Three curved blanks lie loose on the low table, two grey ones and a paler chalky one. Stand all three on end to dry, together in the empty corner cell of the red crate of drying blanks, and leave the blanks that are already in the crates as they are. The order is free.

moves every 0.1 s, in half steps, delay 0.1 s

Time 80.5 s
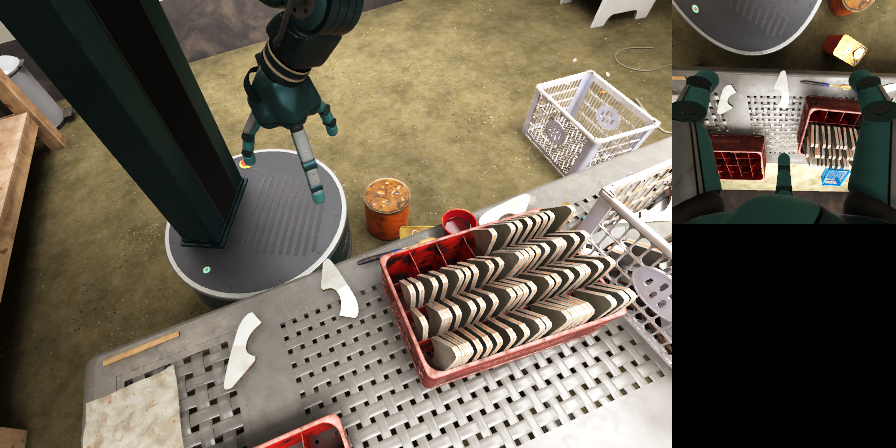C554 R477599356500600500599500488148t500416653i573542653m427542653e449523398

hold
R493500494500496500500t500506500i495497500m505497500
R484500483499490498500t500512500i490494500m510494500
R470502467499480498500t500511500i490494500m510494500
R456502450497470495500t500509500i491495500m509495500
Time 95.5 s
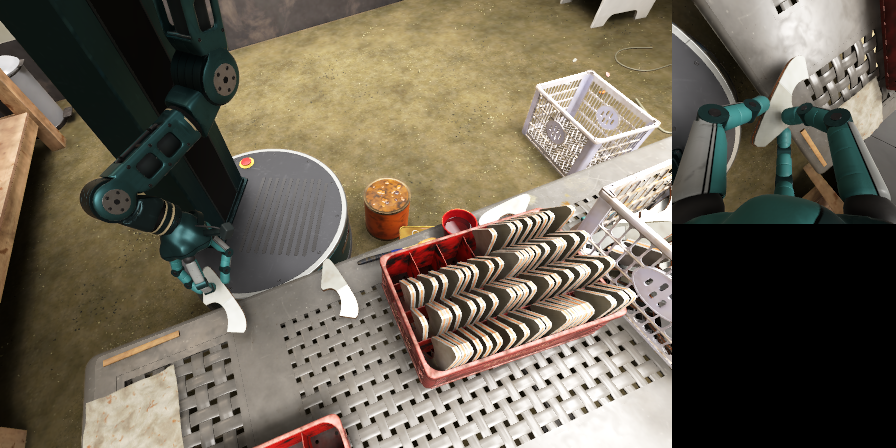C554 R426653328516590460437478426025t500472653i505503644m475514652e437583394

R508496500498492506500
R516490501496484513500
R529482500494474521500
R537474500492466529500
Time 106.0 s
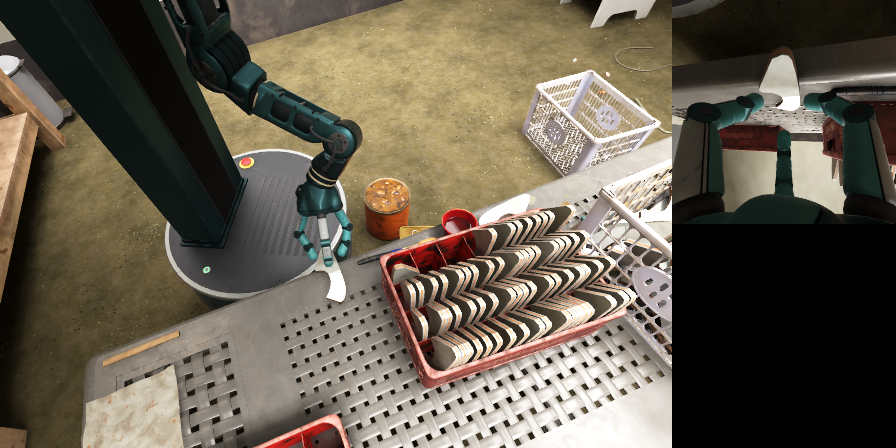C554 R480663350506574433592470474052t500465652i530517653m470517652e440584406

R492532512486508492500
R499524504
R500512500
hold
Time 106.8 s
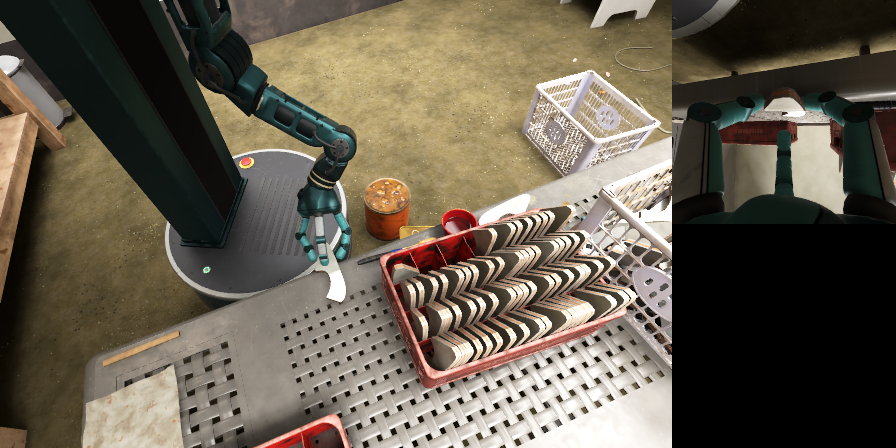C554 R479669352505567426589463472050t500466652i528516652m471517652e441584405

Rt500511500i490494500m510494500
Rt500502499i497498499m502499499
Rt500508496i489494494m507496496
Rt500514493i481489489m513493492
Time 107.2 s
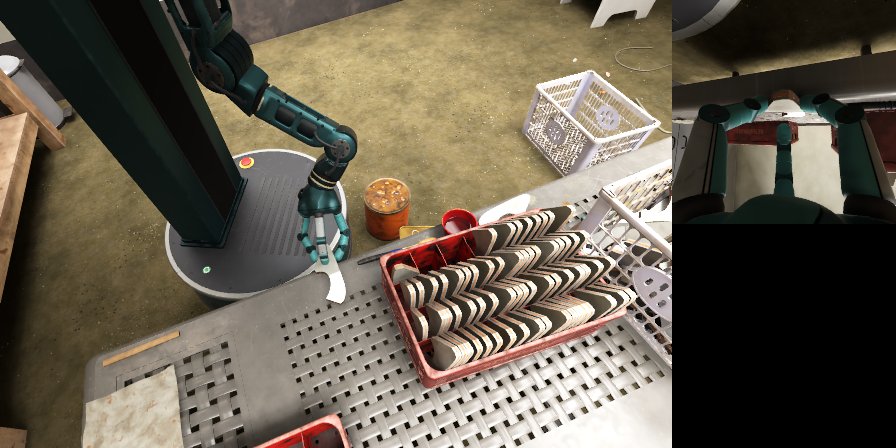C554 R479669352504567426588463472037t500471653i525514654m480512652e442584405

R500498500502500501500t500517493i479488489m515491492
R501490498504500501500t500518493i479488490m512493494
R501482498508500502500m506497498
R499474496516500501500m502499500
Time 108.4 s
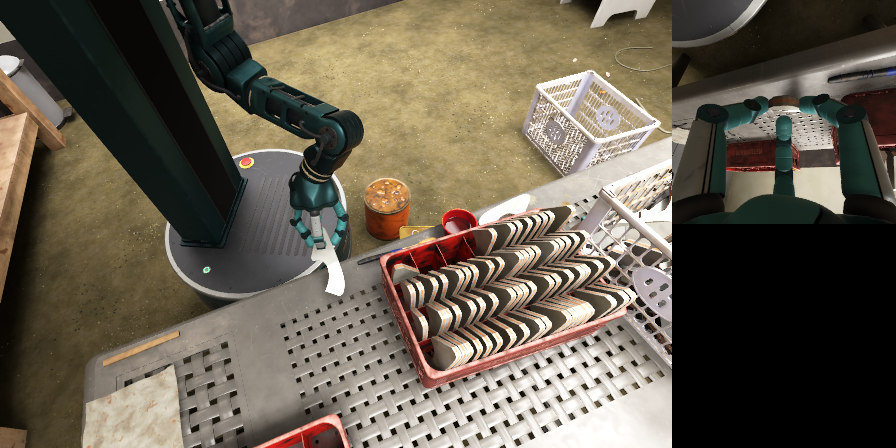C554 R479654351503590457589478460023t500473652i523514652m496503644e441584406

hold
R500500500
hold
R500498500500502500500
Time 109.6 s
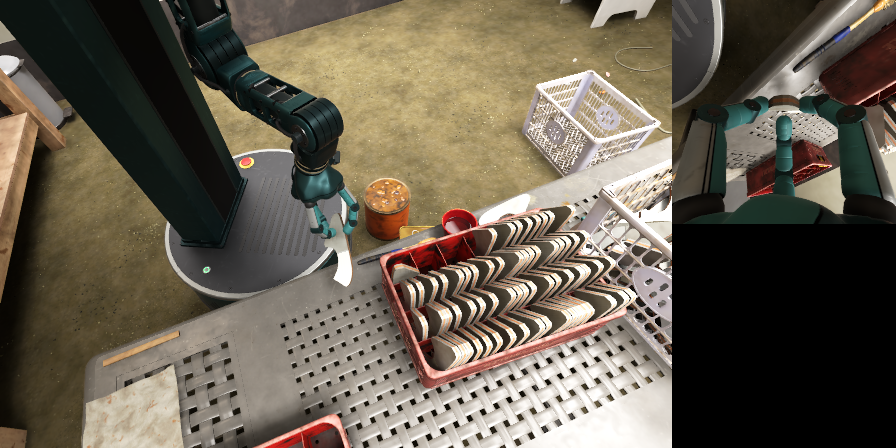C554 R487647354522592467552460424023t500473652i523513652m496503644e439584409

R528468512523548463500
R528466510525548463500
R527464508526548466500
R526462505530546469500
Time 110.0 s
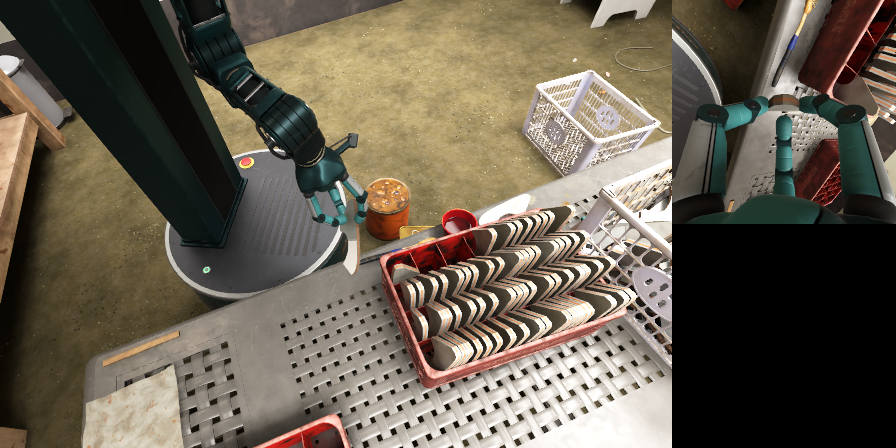C554 R493639356535590473510468406023t500473652i523513652m496503644e438583411

R524460503532546469500
R523456498532548469500i478488489
R524452494531550471500
R523448492528552473500
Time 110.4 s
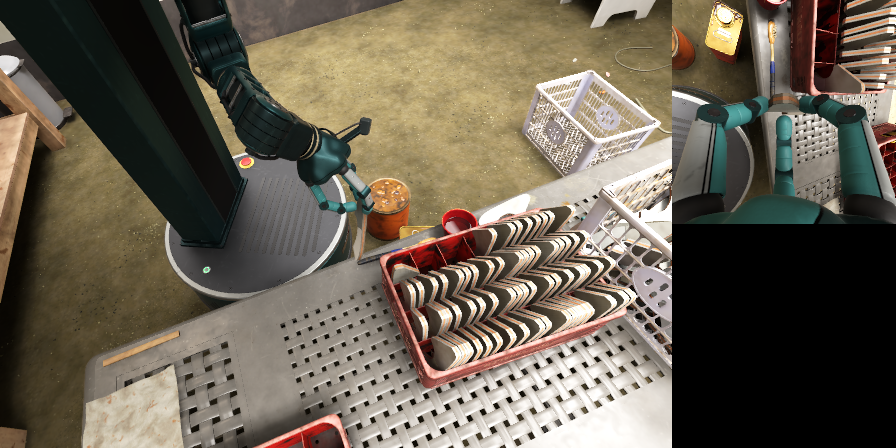C554 R498631357545587479475489404023t500473652i523513652m496503644e439583411

R522444489526552474500
R523442486524554475500
R524440480521556477500
R523442477520558481500
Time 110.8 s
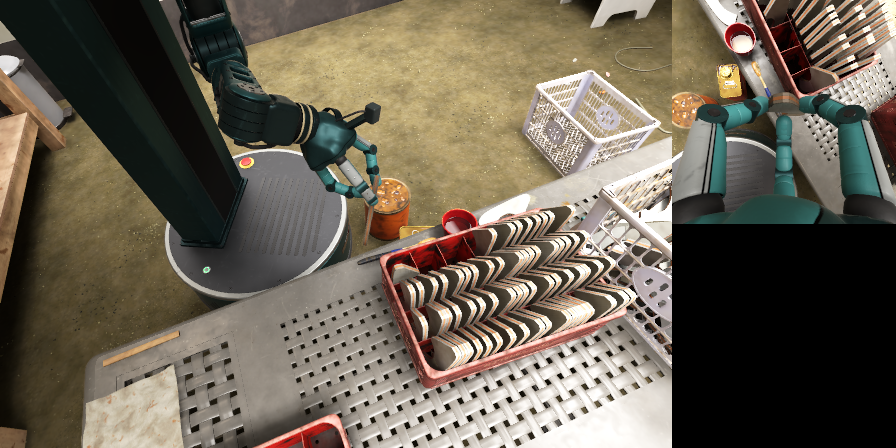C554 R504618354551583476439515422023t500473652i523513652m496503644e439583414

R524440475518560482500
R526440474516560482500
R524442474514558481500
R521444471511556482500
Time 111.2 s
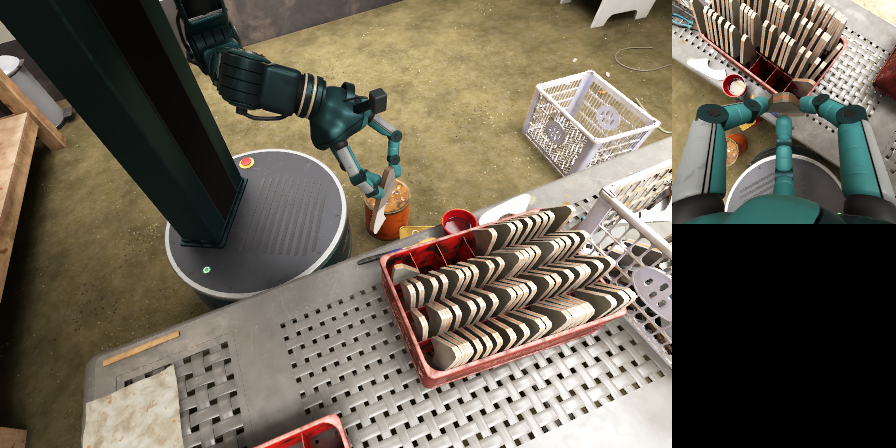C554 R509606348548580465415533459023t500473652i523513652m496503644e436583417

R516450471509550484500
R514454473509546484500
R513458475509544484500
R515460477506540485500
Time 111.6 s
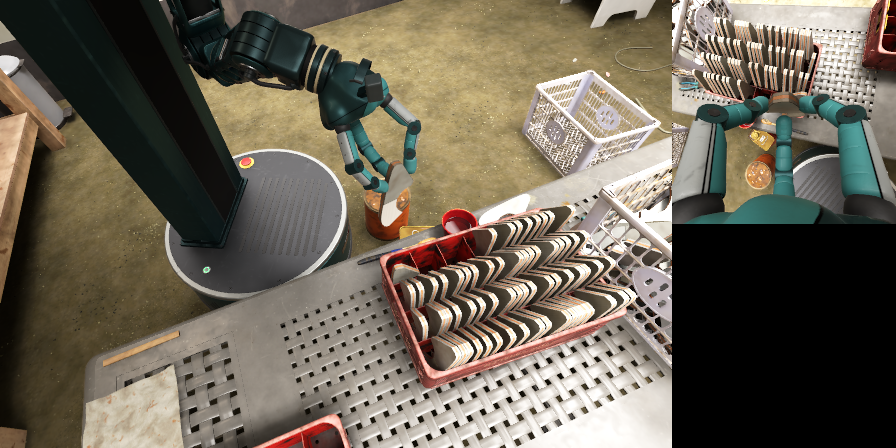C554 R512595341542578454411545495023t500473652i523513652m496503644e434583416

R512468480504532487500
R508474486503526488500
R505482489503518490500
R504488493502512494500
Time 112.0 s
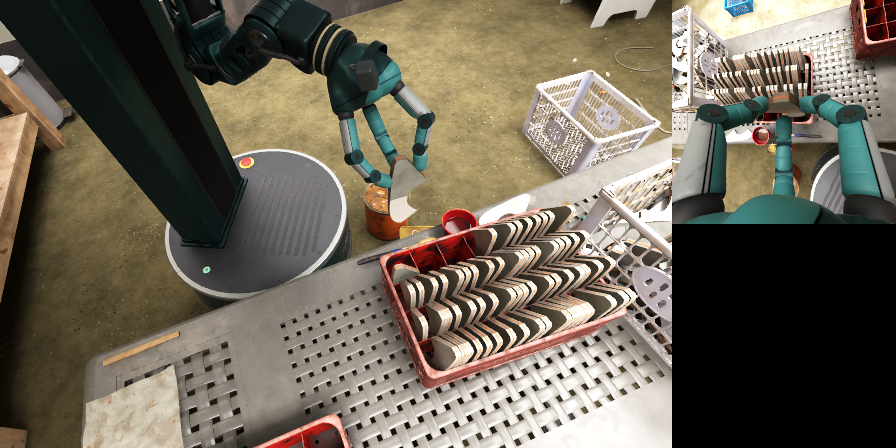C554 R515588337538576448417553516023t500473652i523513652m496503644e435583412

hold
hold
hold
R500504500
R500514500e500514500
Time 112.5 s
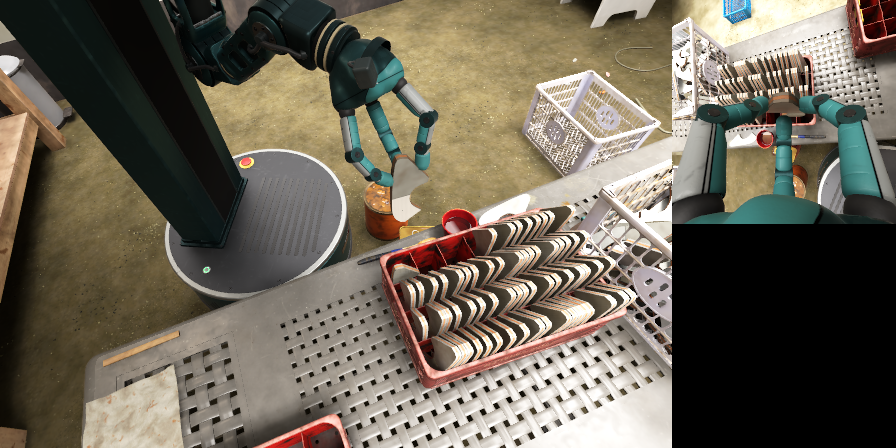C554 R515587337537576447418554520023t500473652i523513652m496503644e436583411

R500528500e500530500
R499540502e500540500
R500550500e497542503
R500550500e497542503
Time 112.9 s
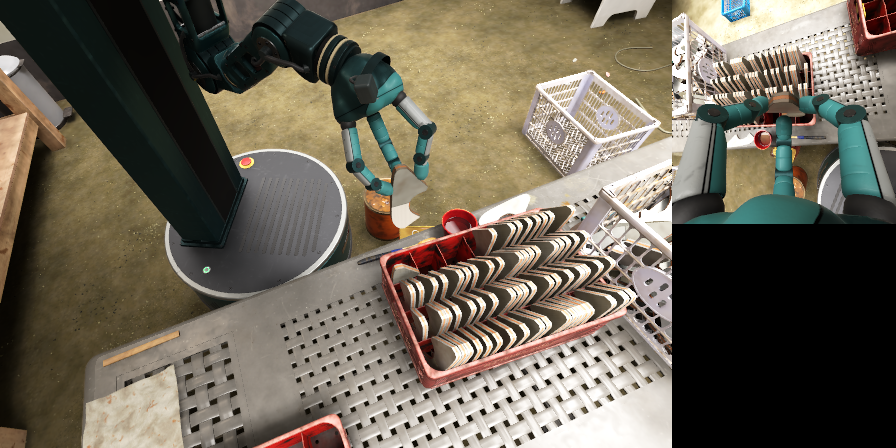C554 R515593337537576447418554520023t500473652i523513652m496503644e435588411

R500546500e498540501
R500542500e499540502
R500538500e500540500
R498536499e500540500
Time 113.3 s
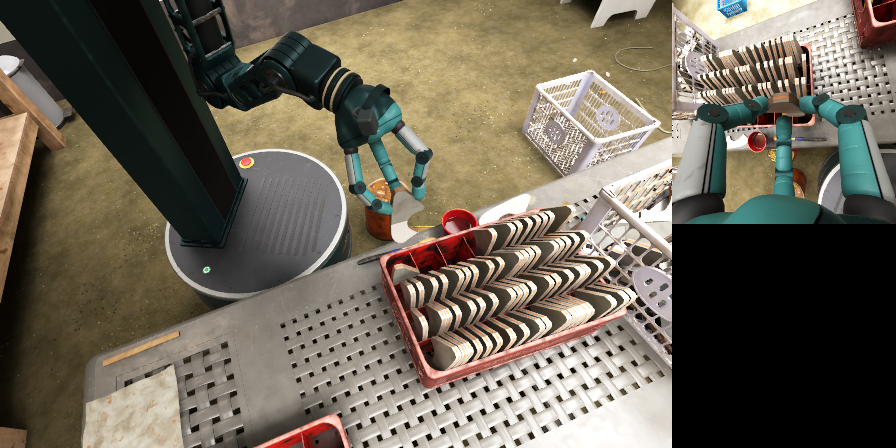C554 R515604337537576446418554520023t500473652i523513652m496503644e435597412

R500536500e500540500
R500538500e500540500
R500538500e500540500
R500534500e502540499
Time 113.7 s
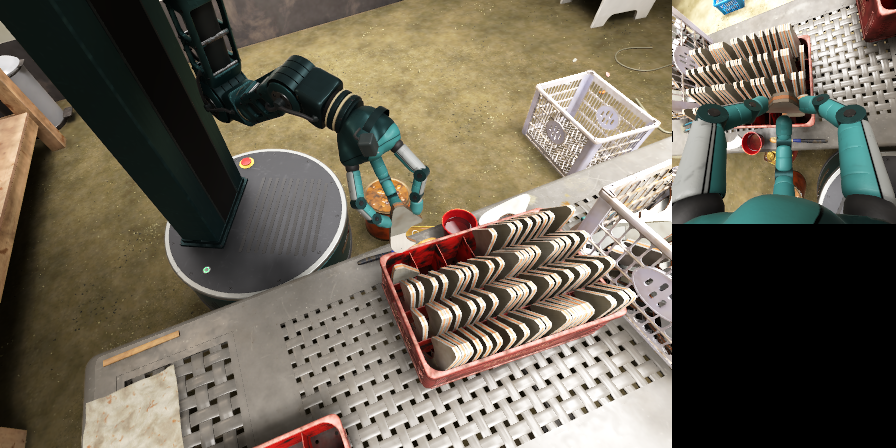C554 R515612337537576447418554520023t500473652i523513652m496503644e435606411

R500524500e505538495
Re503522497
hold
Rt500516494i478489489
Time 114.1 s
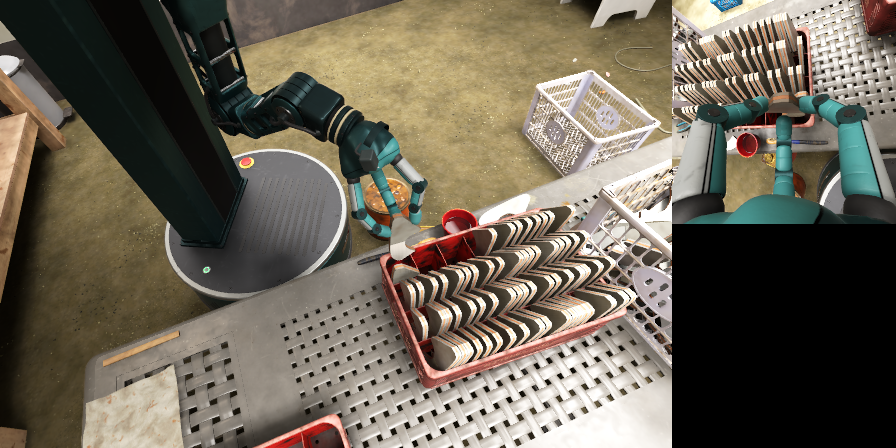C554 R515618337537576447418554520023t500473652i523513652m496503644e436613411

Ri478489489
Ri478489489
R500502500i478489489
R500506500504500501500i478489489
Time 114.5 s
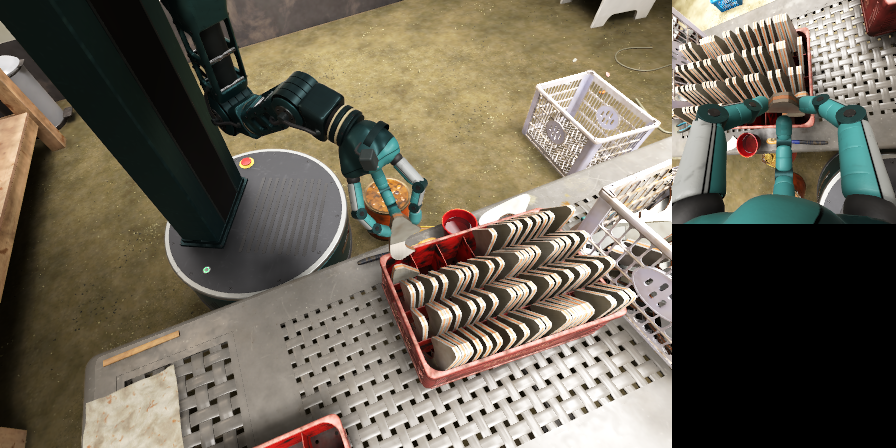C554 R515617337537576446418554520023t500473652i523513652m496503644e436613411

R501514498506498502500i478489489
R501524496506498502500i478489489
R501534496506498502500i478489489
R501544498504500501500i478489489
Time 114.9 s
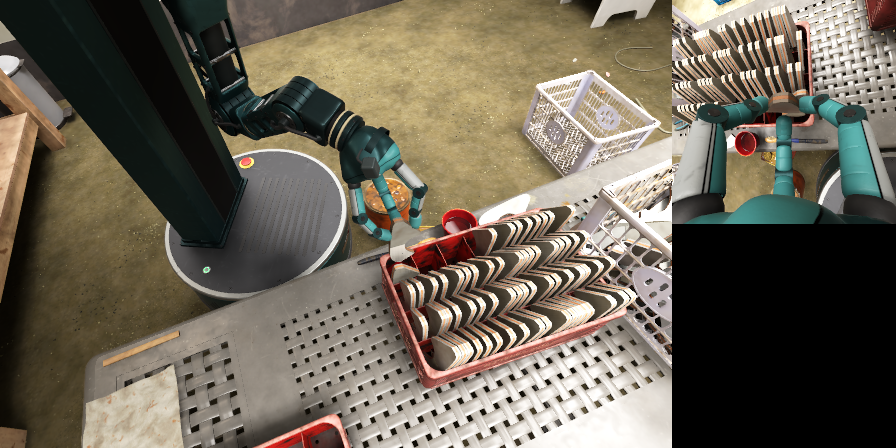C554 R515620336537578449417553521023t500473652i523513652m496503644e436613411

R500550500i478489489
R501554502i478489489
R500554500i478489489
R502552494i478489489
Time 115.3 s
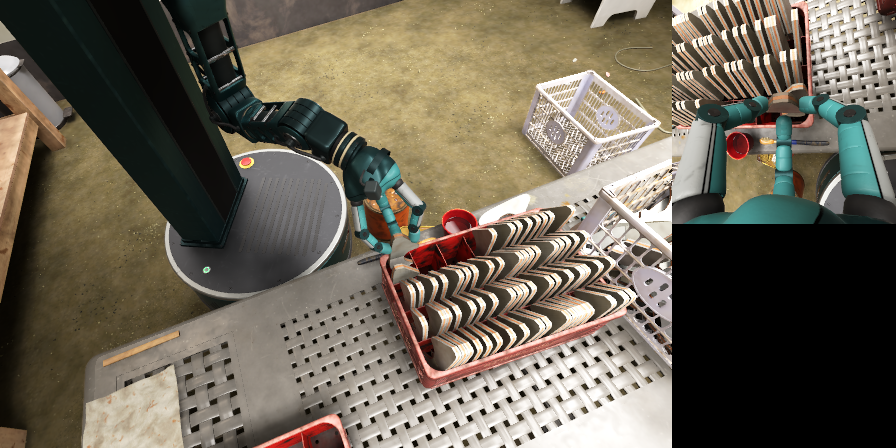C554 R515631336536579451417552522023t500473652i523513652m496503644e434613413

R503550490i478489489
R503542490i478489489
R503532490i478489489
R503522490i478489489
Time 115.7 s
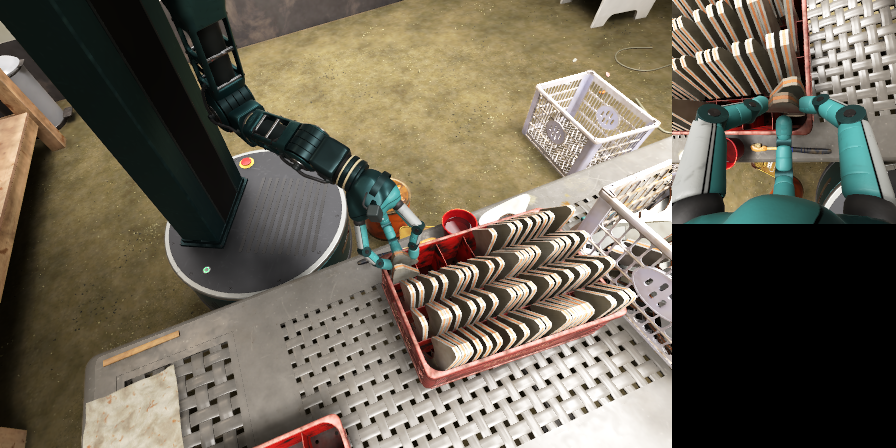C554 R516642334536579451417552522023t500473652i523513652m496503644e434613413

R502512492i478489489
Ri478489489
R498502499i478489489
Ri478489489
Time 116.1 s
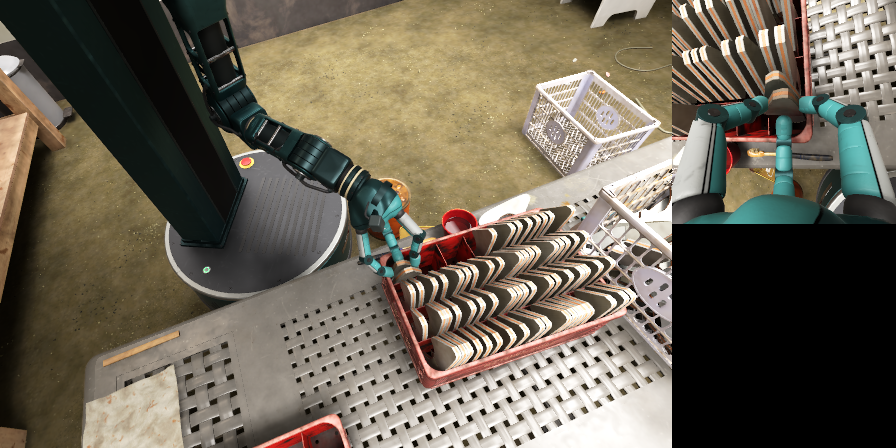C554 R516645333537579451417552522023t500472652i523513652m496503644e435613413

R500502500i478489489
Rt500512496i484492494
Rt500504499i495498499
R499500504t500499500i501500500m499500500
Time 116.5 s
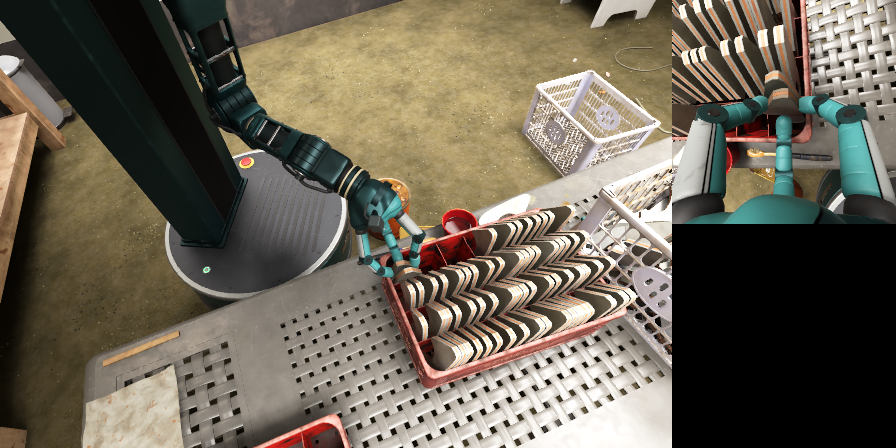C554 R516645333537579451417552522023t500472653i523513652m496503644e435613413

Rm499501500
R499496504t500499499i501501499m498501500
R498482506t500498499i502501499m497502500
R498464508t500494499i505503499m490506503
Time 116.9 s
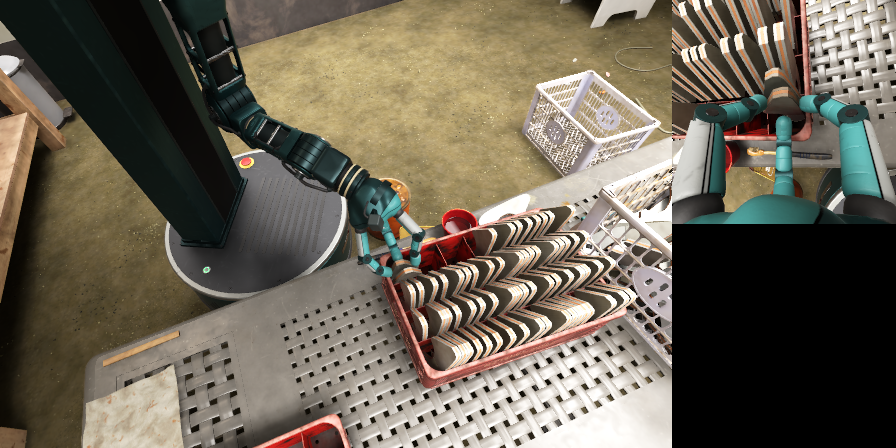C554 R516645334537579451417552522027t500470653i525514652m495503644e434613413

R496442515t500491500i509505500m479512506
R501428525501496502500t500494501i506504501m478512507
R523438538501480511500m483510505
R547458547500464521500m490506503
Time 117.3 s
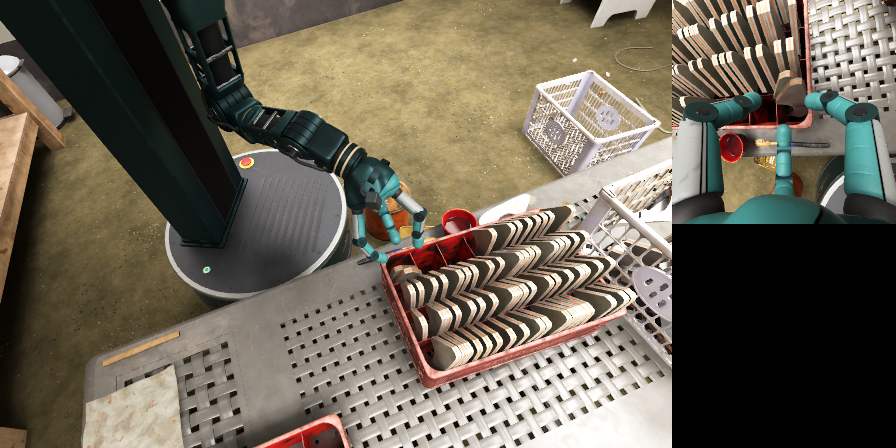C554 R516633337537579451417551521051t500462652i532518652m478513649e433613413

R572478554501454527500
R588494556502448530500
R596502558504446530500
R597504561504446530500m499501500
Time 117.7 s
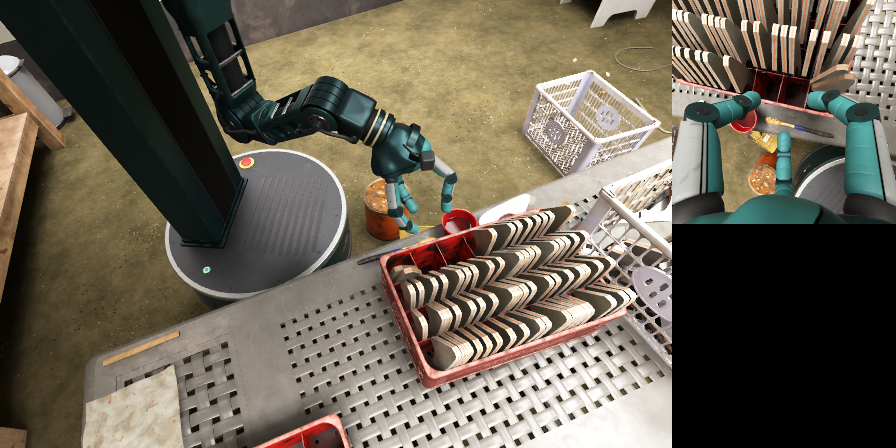C554 R529628349535586463406534492059t500462653i533519653m468518652e445614403

R597504561504448528500
R598504559504448528500
R597504561504446530500
R595504560504448530500
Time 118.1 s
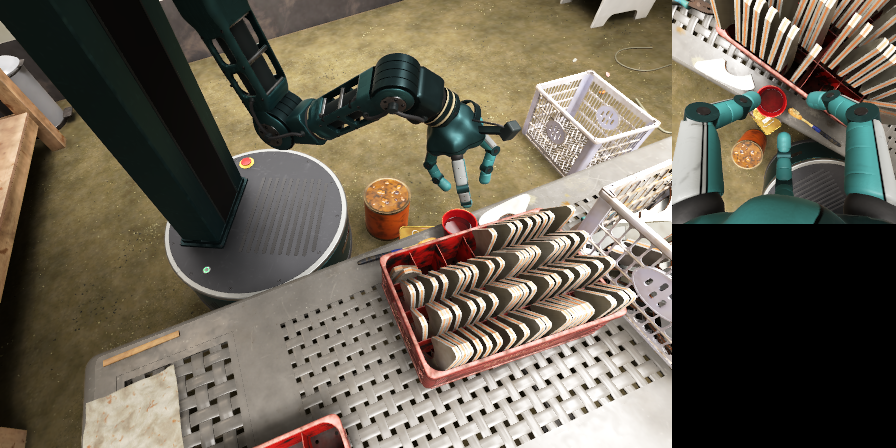C554 R553629364524594478413511451060t500462653i533519653m467519652e474607391

R591504559503450526500
R583502553504454524500
R567502544503464519500
R549502533502472515500
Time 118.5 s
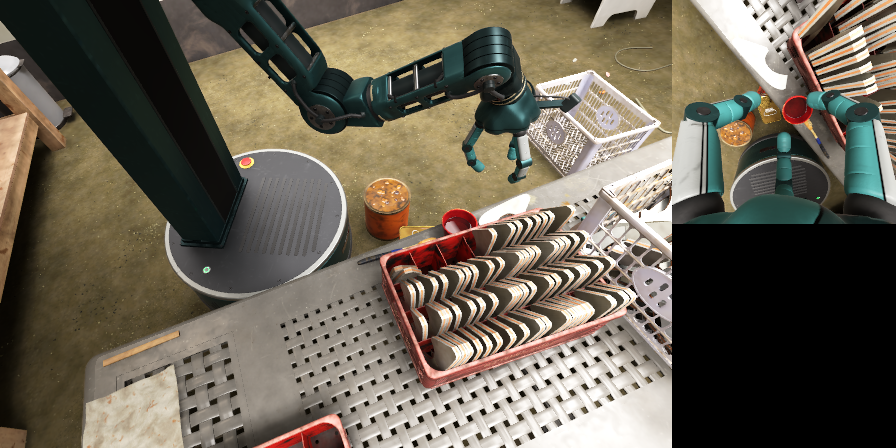C554 R571630377511598486436496424060t500462653i533519653m467519652e496593389

R531502523502482509500
R517500513501490504500
R507500504
R502500501
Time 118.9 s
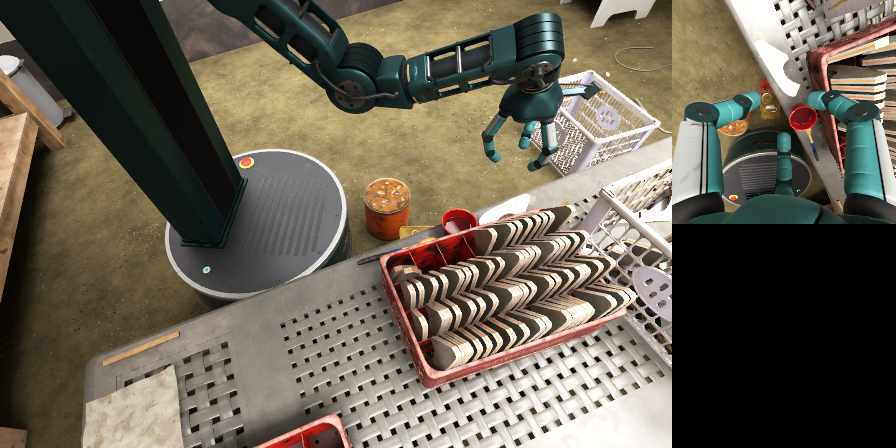C554 R577630381506599488445493417060t500462653i533519653m467519652e502588390

hold
hold
hold
R500508500e500508500
R500522500e500522500
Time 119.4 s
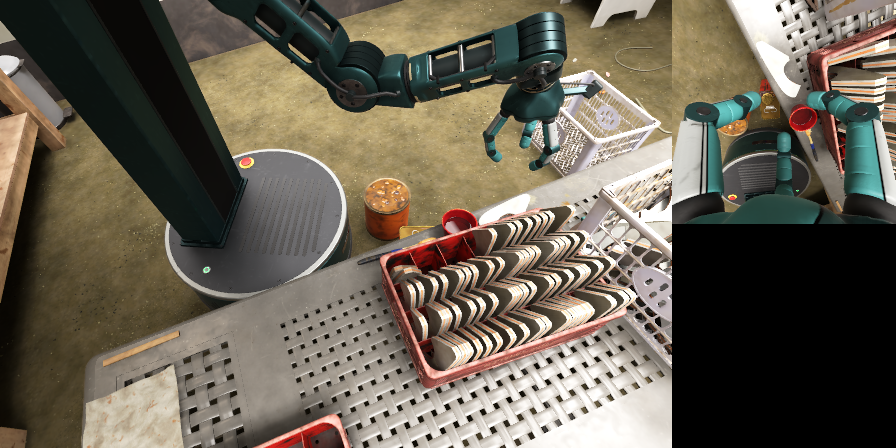C554 R577630381506599488446493416060t500462653i533519653m467519652e502588390

R500538500e500536500
R500548500e500542500
R500550500e498542499
R500544500e500540500
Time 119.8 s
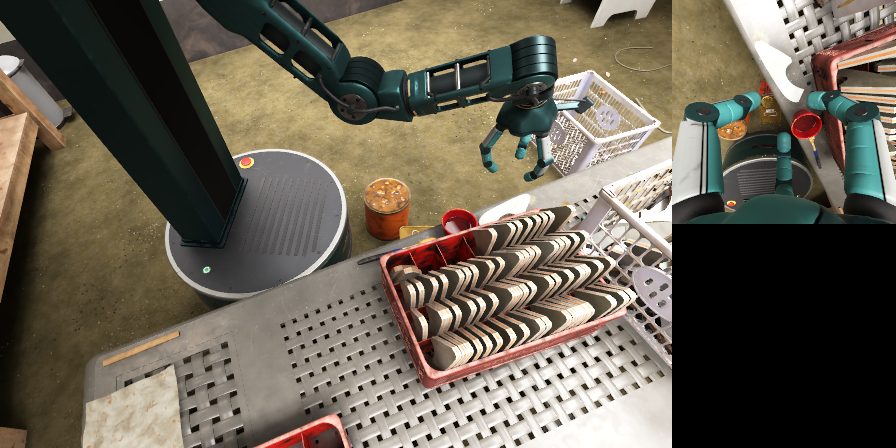C554 R577640381506599488445493416060t500462653i533519653m467519652e502597390

R500540500e500540500
R500538500e500540500
R500538500e500540500
R498540499e500540500
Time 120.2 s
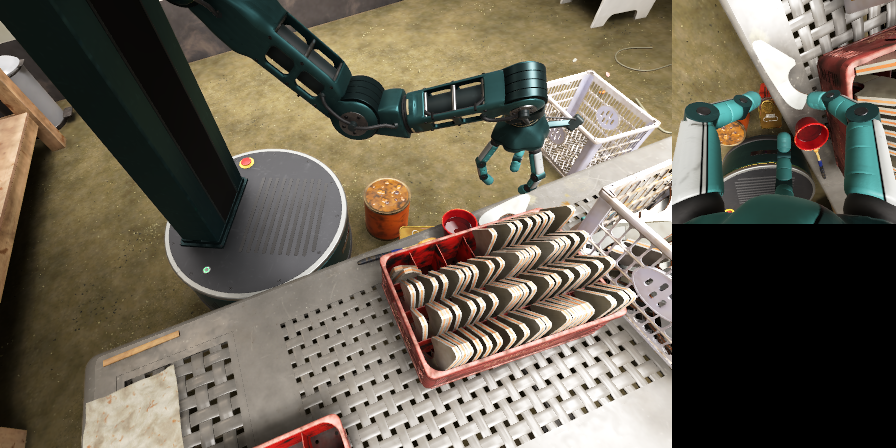C554 R577648381506599488445493416060t500462653i533519653m467519652e502603390

R500536500e500538500
R500536500e500538500
R500538500e500538500
R500534500e502538499
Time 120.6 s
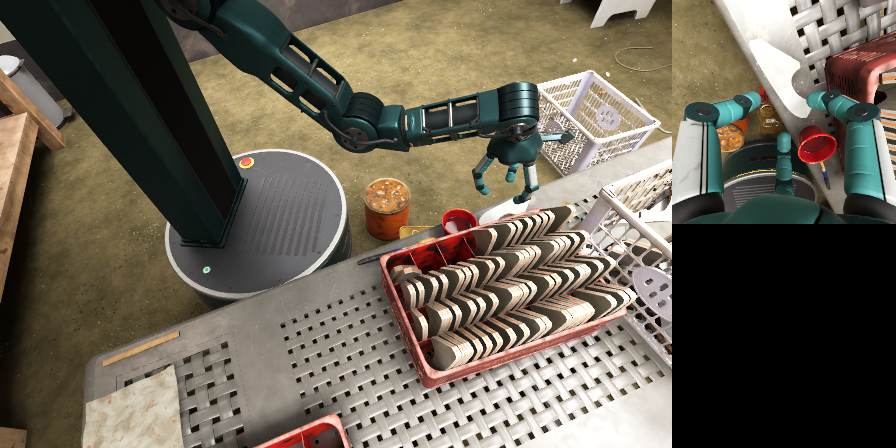C554 R577656381506599488445493416060t500462653i533519653m467519652e502612390

R500520500e502530499
hold
hold
hold
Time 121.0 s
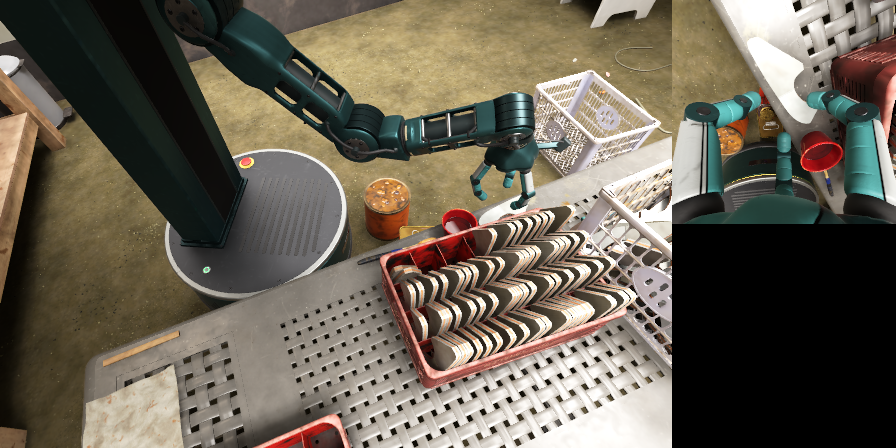C554 R577660381506599488446493416060t500462653i533519653m467519652e502618389

hold
hold
R500514500502498501500t500506499i495497500m504498500
R501528498503498503500t500512499i491495500m509495500
R501536496505498504500t500513500i489494500m510494500
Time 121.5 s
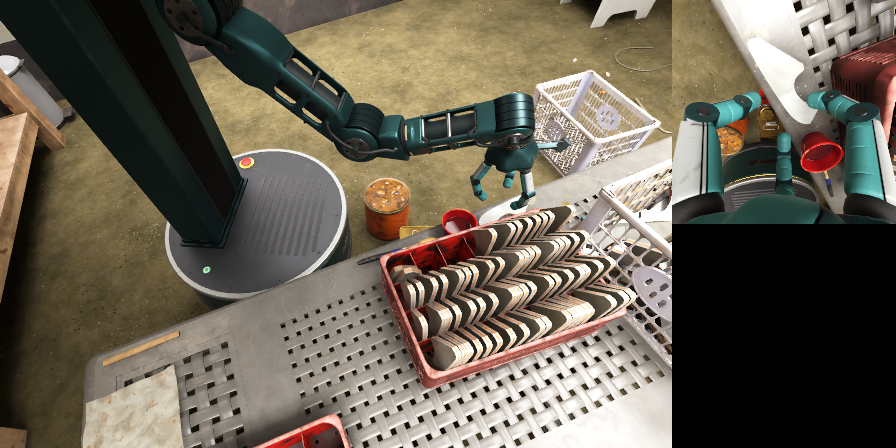C554 R577661381506599488446493416058t500463653i532518653m468519652e502618389

R502536494508498502500t500510500i491495500m510494500
R502530494508500502500t500503499i495497498m505497498
R501522496506500502500t500502500i498499500m501499500
R501514498505500504500t500501500i498499500m501499500
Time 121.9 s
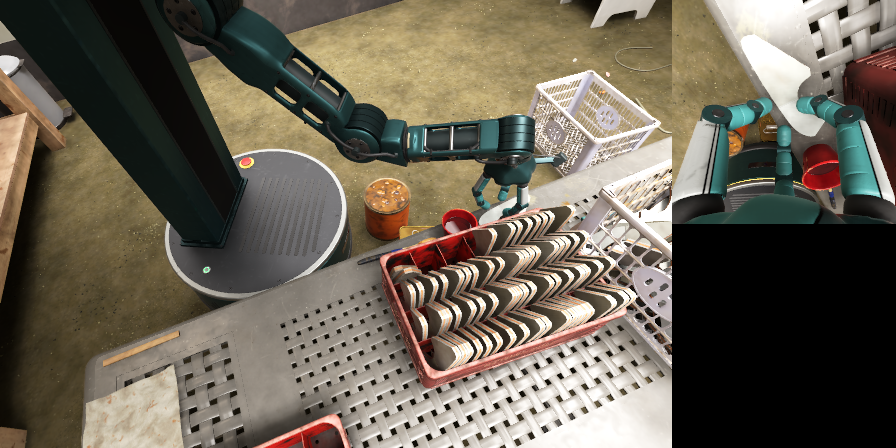C554 R577668380504600493447496415033t500476652i521512652m479512652e503616388

R500512500505500504500t500505499i495497499m505497499
R500514500t500508497i492495497m510494496
R498514501503498503500t500508497i491495497m511494495
R496512499503492503500
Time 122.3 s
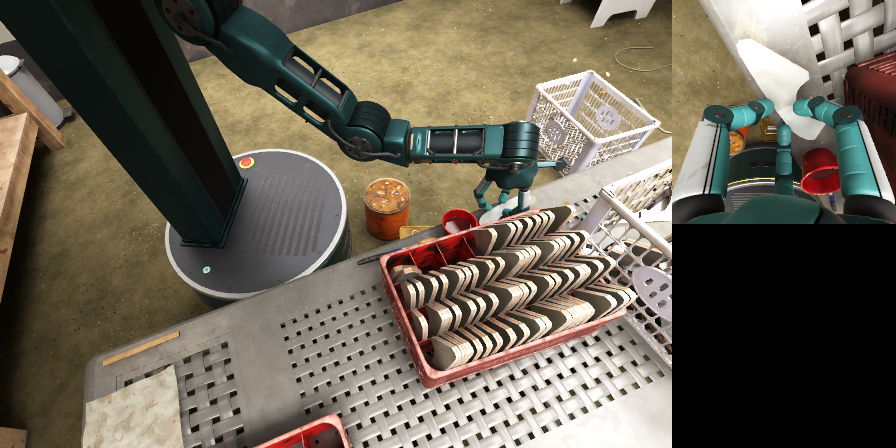C554 R578669380503600496447498415026t500479652i517510650m480512652e504614386

R496508499501486502500t500503499i498499500m505497498
R496506501499476502500t500499500i502501502m501500500
R493504502499466502500t500497501i505503503m498501501
R493504502501462502500t500496502i506503504m497502502
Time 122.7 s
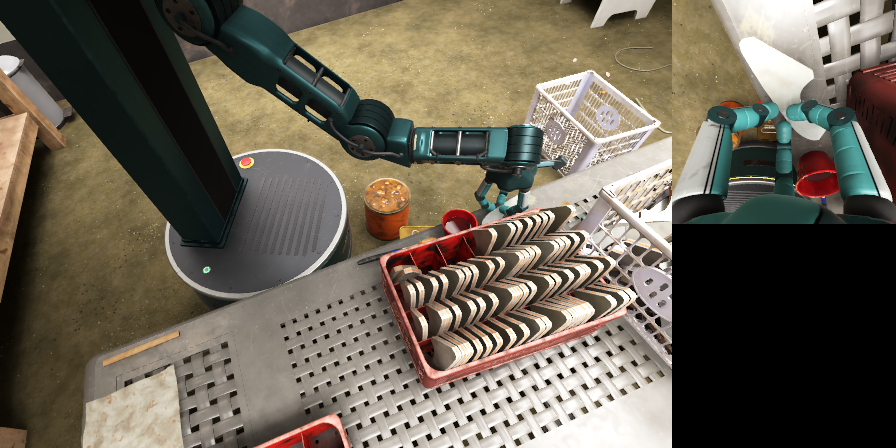C554 R578670380502600497456498410013t500484650i511506647m486508649e506612385

R493504502501462502500t500494502i510506505m494504503
R495506503500464500500t500496502i511506506
R495506503500462500500i512507506
R495506505499462502500i512507506
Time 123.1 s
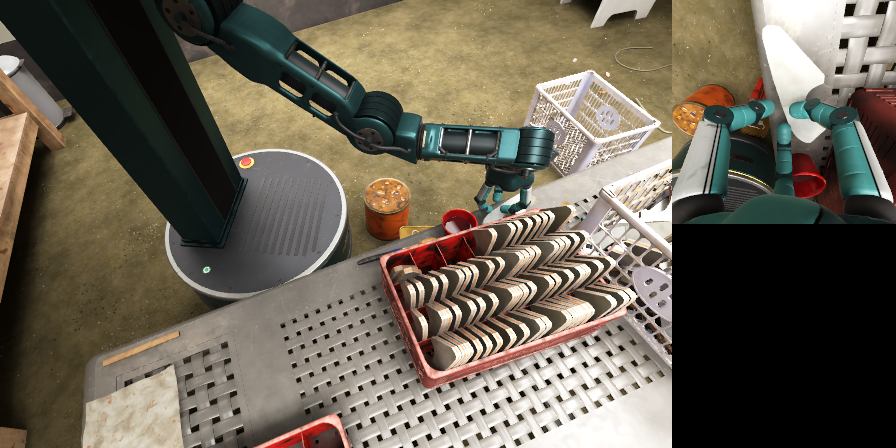C554 R577669380503600498482498402024t500478652i514508649m481511652e509608384

R495508505499462502500
R495508505501464502500i510506505
R494508507501468504500
R494510507499476504500i508505504
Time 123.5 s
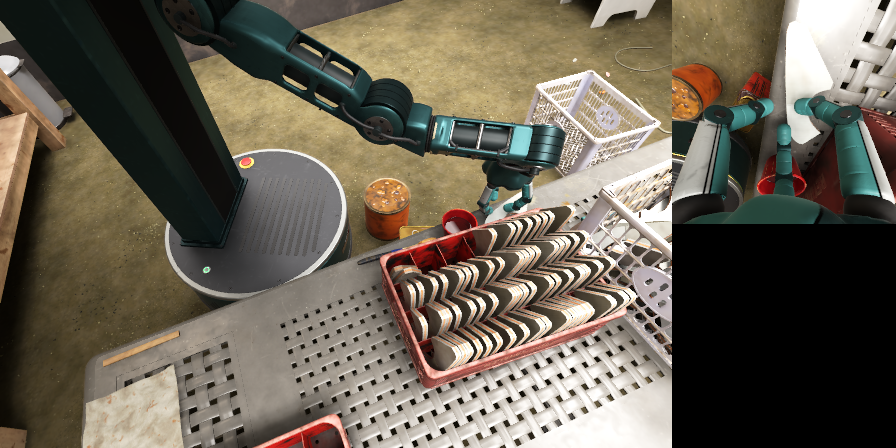C554 R577668381504600499509498400030t500477653i520512652m480512652e514601383

R494510507499484502500m501500500
R495512505501492502500
Ri505503503
R493512502i504502502
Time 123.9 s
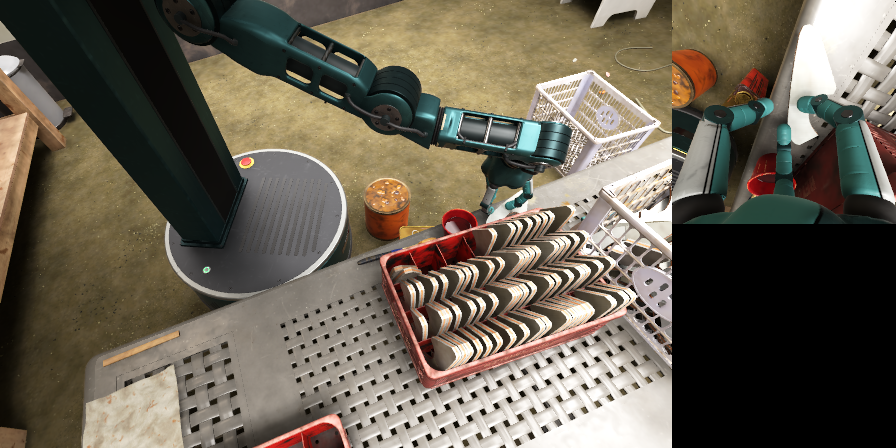C554 R577668382505600499522498402032t500477653i523513653m480512653e516596383

hold
Ri503502502
Ri502501502
Rt500497500i504503502m498501500
R496506501t500492500i510506501m492504500
R499502502499498502500t500486500i516509500m486508500
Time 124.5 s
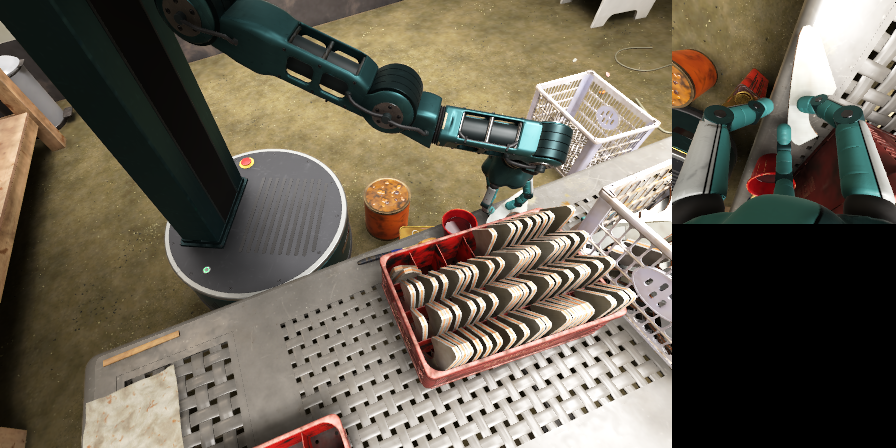C554 R577668382505600499522498402032t500477653i523513653m480512653e516595383

Rt500488500i519511500m487507500
R499498502500500500500i516509499m493504500
R500490500
R500480500i498499499
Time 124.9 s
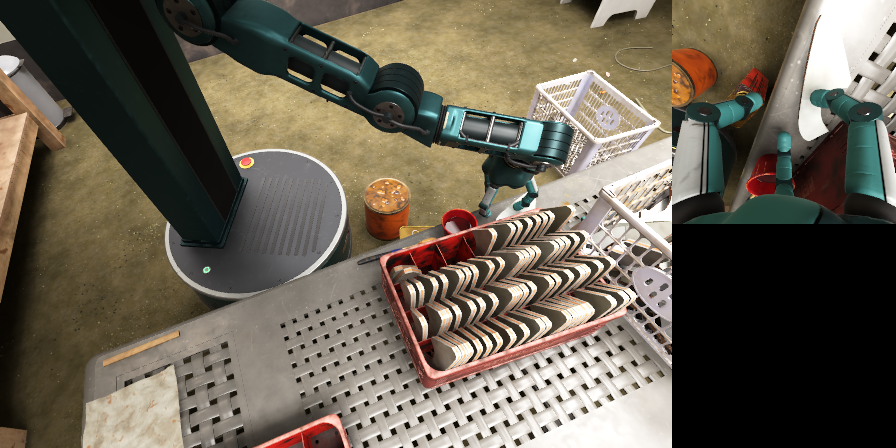C554 R577668382505600499522498403064t500463653i539522653m467519653e516595383

R499458504501502502500i492496500
R502440507501506502500i491495500
R509436513501520502500
R511446513498536501500
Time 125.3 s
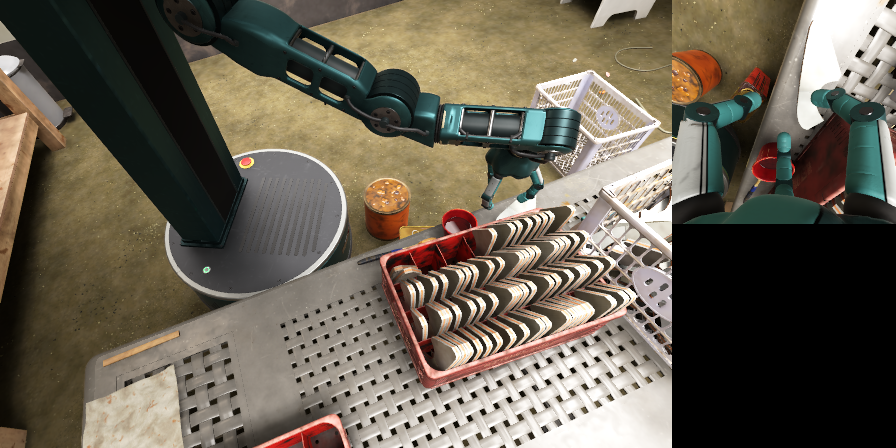C554 R577659382504600499520499402062t500462653i536521653m467519653e515598384

R508470502494546498500
R502494492491550493500
R497518487493546490500
R497536487493538490500
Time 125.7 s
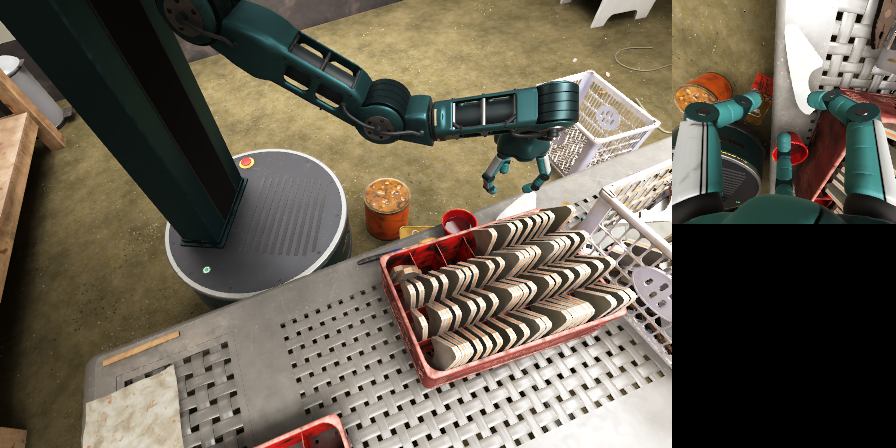C554 R579653383505600493484494401060t500462653i533519653m467519653e509608386

R499538489496528493500
R499528496497518495500
R499514498
hold
